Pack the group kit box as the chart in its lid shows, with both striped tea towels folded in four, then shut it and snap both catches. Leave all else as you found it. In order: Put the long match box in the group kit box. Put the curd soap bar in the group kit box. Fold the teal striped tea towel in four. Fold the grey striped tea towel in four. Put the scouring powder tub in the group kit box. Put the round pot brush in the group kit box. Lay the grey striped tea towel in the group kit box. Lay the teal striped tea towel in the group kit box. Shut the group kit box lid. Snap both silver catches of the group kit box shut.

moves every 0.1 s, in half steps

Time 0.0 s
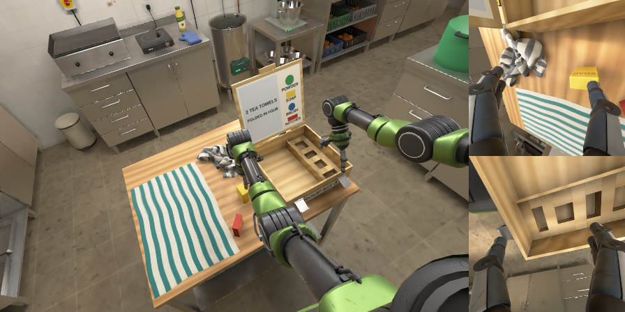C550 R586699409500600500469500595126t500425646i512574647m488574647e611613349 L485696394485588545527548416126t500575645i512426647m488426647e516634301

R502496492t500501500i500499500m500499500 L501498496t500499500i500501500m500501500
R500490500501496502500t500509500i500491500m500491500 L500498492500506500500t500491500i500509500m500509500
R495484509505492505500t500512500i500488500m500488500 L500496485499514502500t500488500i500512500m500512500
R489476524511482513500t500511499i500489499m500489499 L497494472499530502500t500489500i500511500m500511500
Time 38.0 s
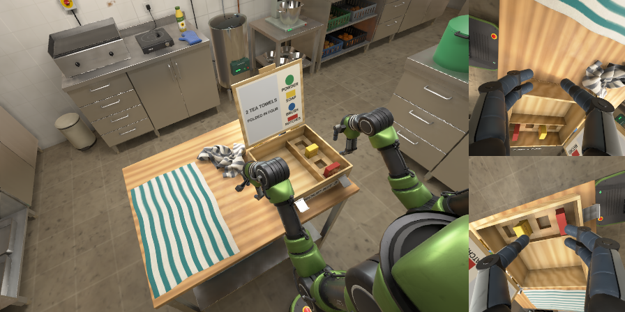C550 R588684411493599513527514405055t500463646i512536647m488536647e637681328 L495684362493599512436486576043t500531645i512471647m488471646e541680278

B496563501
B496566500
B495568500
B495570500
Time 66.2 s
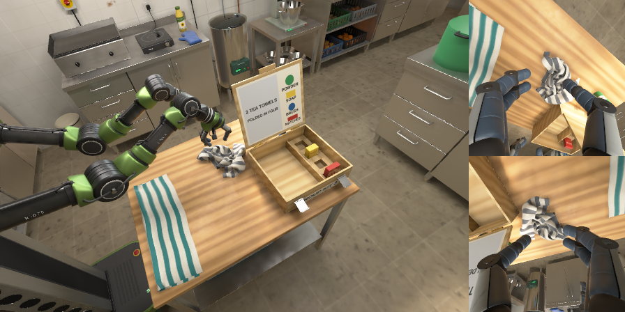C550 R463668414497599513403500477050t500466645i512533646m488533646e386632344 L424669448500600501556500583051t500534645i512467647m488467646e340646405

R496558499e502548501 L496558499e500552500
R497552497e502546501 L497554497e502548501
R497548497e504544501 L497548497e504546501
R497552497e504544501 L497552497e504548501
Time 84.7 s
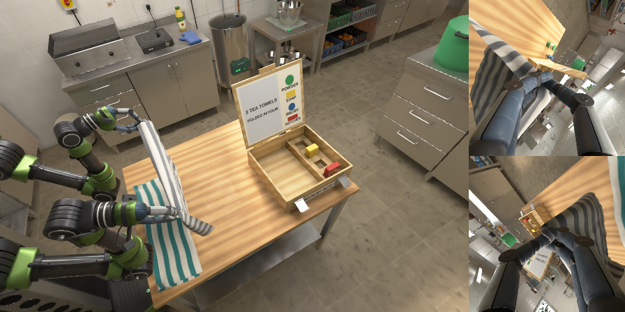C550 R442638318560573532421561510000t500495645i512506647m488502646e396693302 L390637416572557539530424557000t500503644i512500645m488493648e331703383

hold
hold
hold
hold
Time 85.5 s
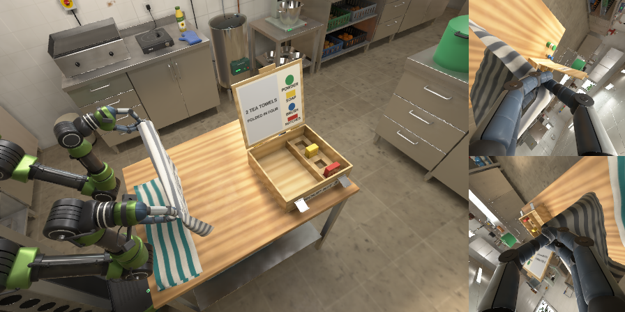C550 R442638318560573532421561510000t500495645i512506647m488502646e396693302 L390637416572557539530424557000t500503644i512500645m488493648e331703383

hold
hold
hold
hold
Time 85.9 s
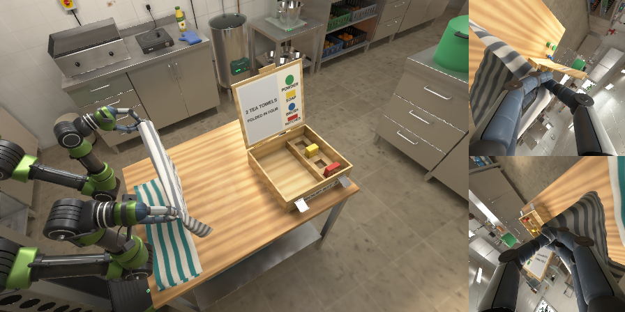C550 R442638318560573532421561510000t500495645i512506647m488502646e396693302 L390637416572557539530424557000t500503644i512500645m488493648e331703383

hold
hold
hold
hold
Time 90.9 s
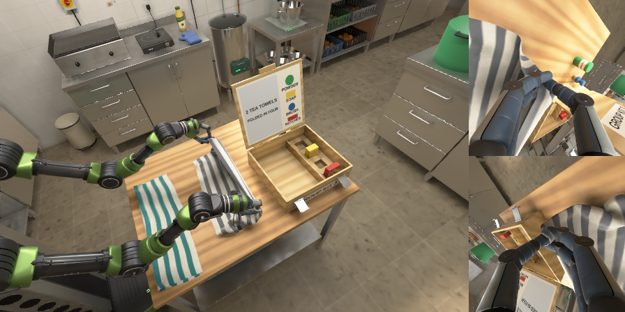C550 R499694348551582527416554495000t500495645i512507647m488502646e386703307 L447694447551582527558444560000t500503644i512500645m488493648e334697398

hold
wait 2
R497504503 L497504503
R498512506 L498510506
R496522507 L496522505
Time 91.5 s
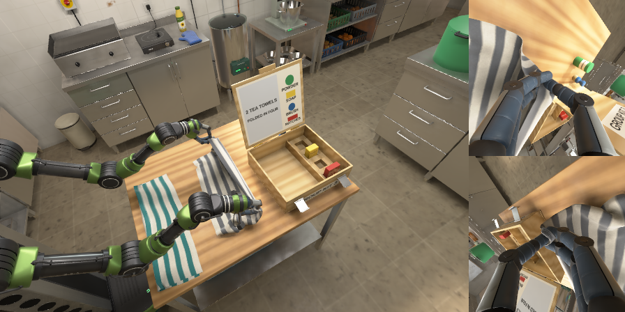C550 R499695349551582527416554495000t500495645i512507647m488502646e386703307 L447696447551582527558444560000t500503644i512500645m488493648e334697398

R491530504 L491530504
R480536498501500498500 L480536497
R469538491 L469538491501500498500
R461538485501500496500 L461540485
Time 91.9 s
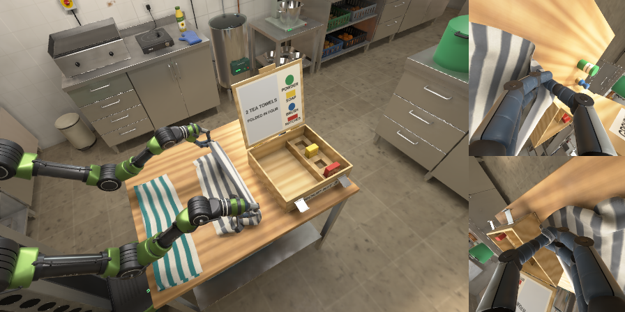C550 R496702349551581527416554495000t500495645i512506647m488502646e382707306 L444702446551582527557444560000t500503644i512500645m488493648e330701398

R454536479 L454538479501500496500
R451536476501500496500 L451536476501500496500
R449534473 L449536473501500496500
R449536473503500497500 L449534475503500497500
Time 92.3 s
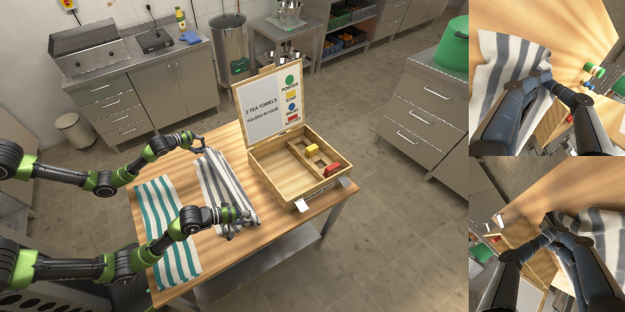C550 R488708344553580528417556496000t500495645i512506647m488502646e374714302 L436708442553580528556442559000t500503644i512500645m488493648e322709394

R449534473 L449534475
R453534474501500496500 L451534476501500498500
R456532477 L455534477501500498500
R460532480 L460534480
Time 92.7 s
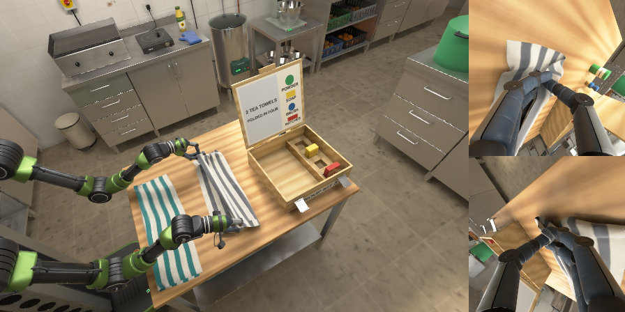C550 R480714340554579529418557496000t500495645i512506647m488502646e365720298 L428714438554579529555441559000t500503644i512500645m488493648e313716391

R464532482 L465532484
R467530483500500500500 L467530485
R469530483 L469530485
R471528486 L469528485
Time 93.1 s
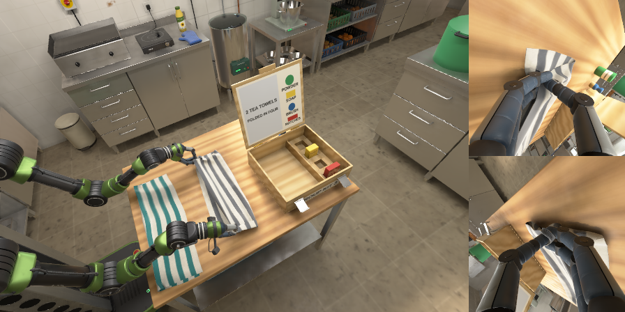C550 R475720337554579529418558496000t500495645i512506647m488502646e358724296 L423720435554579529555441559000t500503644i512500645m488493648e307720389

R471528486 L471528486
R473526486 L472526488
R477522487 L474524489
R480518490 L480518490
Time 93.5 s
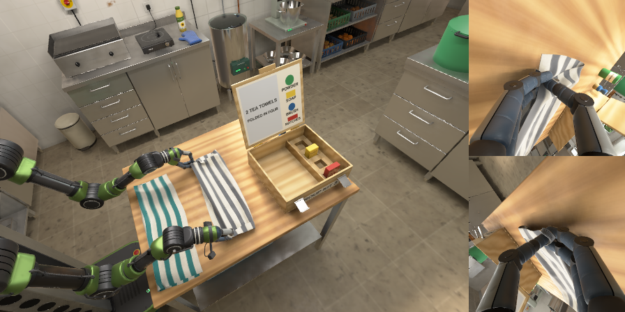C550 R471724335554579529418558496000t500495645i512506647m488502646e352726294 L418725433554579529555441559000t500503644i512500645m488493648e301723387

R487510494 L485512494
R491506495
hold
hold
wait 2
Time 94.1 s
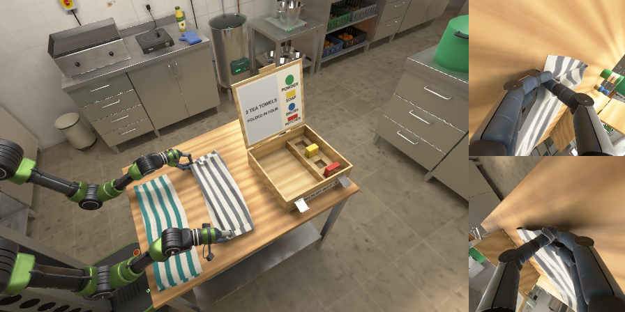C550 R470726334554579529418558496000t500495645i512506647m488502646e350727293 L417726432554579529555441559000t500503644i512500645m488493648e299724386

R499494502 L503496503
R503490503 L509490507
R506482508 L519484514
R509476511 L530476521
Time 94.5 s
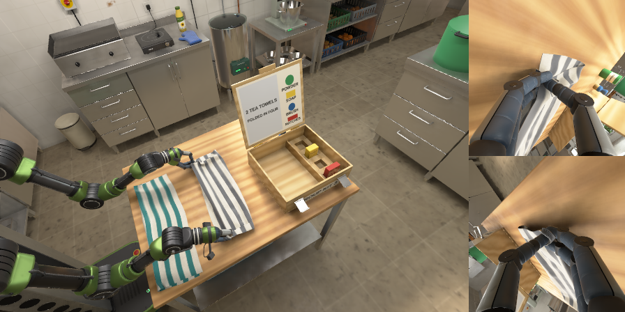C550 R470724335554579529418557496000t500495645i512506647m488502646e351726293 L420724434554579529555441559000t500503644i512500645m488493648e301723387

R513470514 L541470526
R517464515 L548464530
R518462517 L551462533
R518460517 L552462535
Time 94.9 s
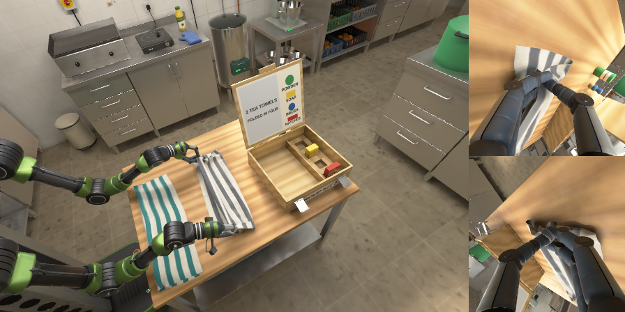C550 R474718338554579529418558496000t500495645i512506647m488502646e356725295 L428719439554579529555441559000t500503644i512500645m488493648e310718390

R523458521500500500500 L552458535
R528456520 L551456533
R535452522499500502500 L552452531500500500500
R541448524 L550450529498500501500
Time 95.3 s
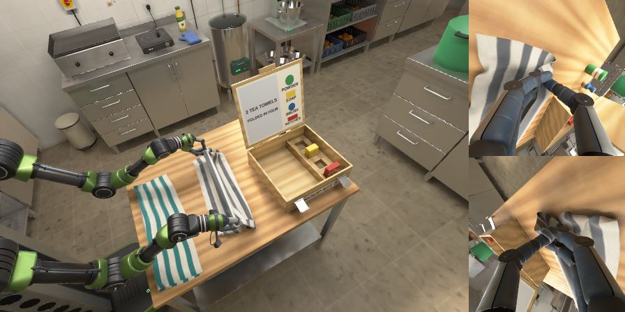C550 R479711342554579529418557496000t500495645i512506647m488502646e363721299 L438712444553579529556441559000t500503644i512500645m488493648e320711394

R546446527497500503500 L550446529
R548444528 L550444529497500503500
R550442529497500503500 L550444529
R549444526 L548444528499500504500
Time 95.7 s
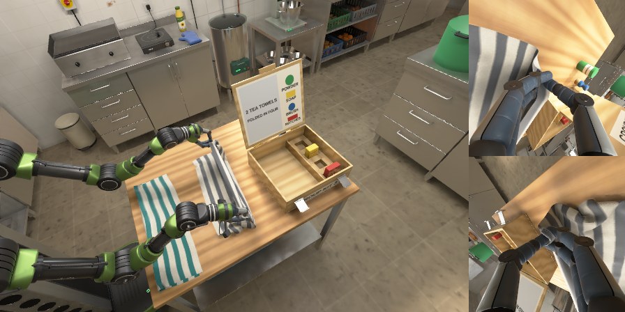C550 R488702347552581527417555495000t500494645i512506647m488502646e374714303 L447703449552581528557443560000t500503644i512500645m488493648e330701398

R545448525499500502500 L543448524
R538454521499500502500 L538454521499500502500
R529464516 L529466516
R520474512 L518474511
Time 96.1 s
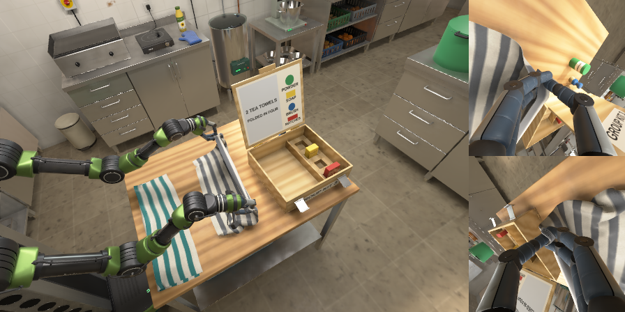C550 R495695350551582527416554495000t500494645i512506647m488502646e383706307 L454696453550582527558444560000t500503644i512500645m488493648e338691401

L509486507
R501492502 L501492502500502500500
R498496499500500500500
R498496499
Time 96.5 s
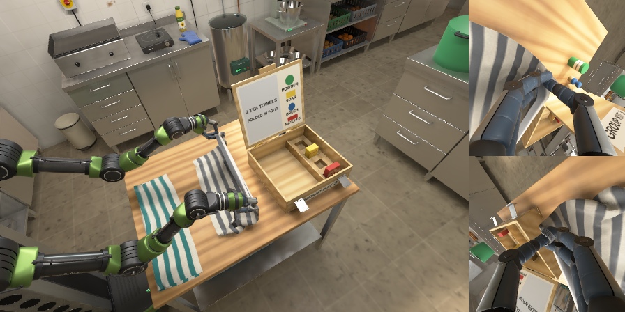C550 R495694351551582527416554495000t500494645i512506647m488502646e384704308 L454695453550582527558445560000t500503644i512500645m488493648e339689402

hold
hold
hold
hold
L495498503
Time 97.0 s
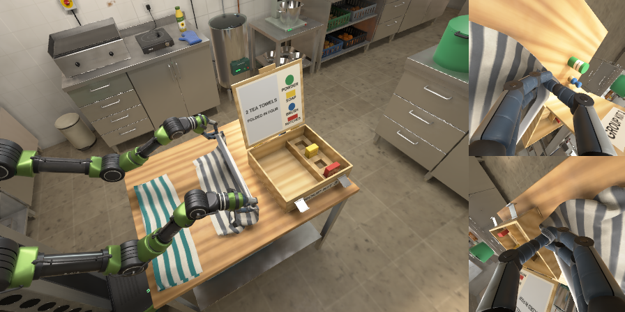C550 R496694351550582527416554495000t500494645i512506647m488502646e384704308 L454695453550582527558445559000t500503644i512500645m488493648e339689402

hold
hold
hold
hold
R494490498 L494490498
